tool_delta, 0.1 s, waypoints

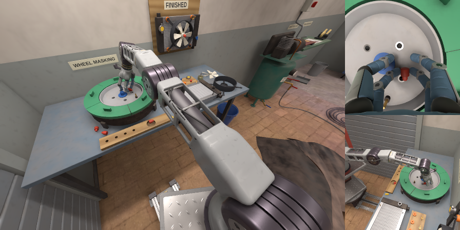R -320 445 688, -31 95 2, 30 8 95, 34, tips 18 -25 147, 18 25 147, -18 23 148, -18 -12 147. Base. Camera 551, 0 72 69, 100 0 0

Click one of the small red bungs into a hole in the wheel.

R499499501493506499501t500500500i500500500m500498500r500502499 B500500500
